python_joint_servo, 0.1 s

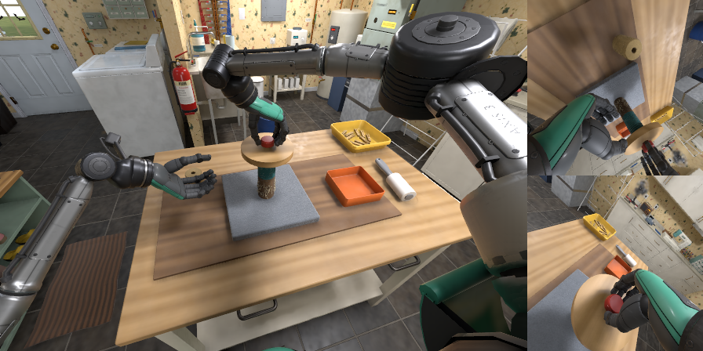R joints 109 23 -111 75 82 -108 132, 552 -194 253, 0 -1 -100, 4 -100 1, 34, tips 15 24 125, 21 72 125, 4 73 125, -12 68 122, -28 70 110. L joints 36 24 -30 99 72 -71 135, 520 -23 222, 20 -98 3, -12 0 99, 42, tips 15 -18 124, 21 -75 125, 4 -76 126, -12 -76 122, -27 -78 109. Torso joints 349. Base. Head -19 40. Camera 97 -27 553, 70 -25 -67, -32 -95 1
right.servo_j([1.911, 0.402, -1.931, 1.302, 1.438, -1.884, 2.309])
right.gripper.move(0.034)
right.move_thumb(0.015, 0.024, 0.125)
right.move_index(0.021, 0.072, 0.125)
right.move_middle(0.004, 0.073, 0.125)
right.move_ring(-0.012, 0.068, 0.122)
right.move_little(-0.028, 0.070, 0.110)
left.servo_j([0.623, 0.411, -0.524, 1.732, 1.250, -1.240, 2.359])
left.gripper.move(0.042)
left.move_thumb(0.015, -0.018, 0.124)
left.move_index(0.021, -0.075, 0.125)
left.move_middle(0.004, -0.076, 0.126)
left.move_ring(-0.012, -0.076, 0.122)
left.move_little(-0.027, -0.078, 0.109)
torso.move(0.349)
base.move(0.000, 0.000, 0.000)
head.move(-0.329, 0.698)

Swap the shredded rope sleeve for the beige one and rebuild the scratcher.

right.servo_j([1.975, 0.546, -1.959, 1.562, 1.310, -1.684, 2.014])
right.gripper.move(0.016)
right.move_thumb(0.016, 0.036, 0.122)
right.move_index(0.021, 0.064, 0.124)
right.move_middle(0.004, 0.068, 0.124)
right.move_ring(-0.012, 0.067, 0.122)
right.move_little(-0.028, 0.069, 0.110)
left.servo_j([0.622, 0.411, -0.525, 1.731, 1.249, -1.239, 2.357])
left.move_index(0.021, -0.074, 0.125)
left.move_middle(0.004, -0.075, 0.126)
torso.move(0.350)
head.move(-0.328, 0.698)
